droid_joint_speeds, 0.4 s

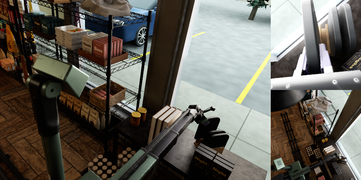R joints 0 196 196 -29 -54 -136, 951 -73 139, 59 -39 -70, -56 -83 0, 18. Torso joints 673. Base. Camera -268 -270 1007, 71 48 -51, 61 -79 10

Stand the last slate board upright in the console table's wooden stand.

[0.02, 0.043, 0.043, -0.09, -0.07, 0.15, 1.00, 0.000, 0.000, 0.000, 0.000]
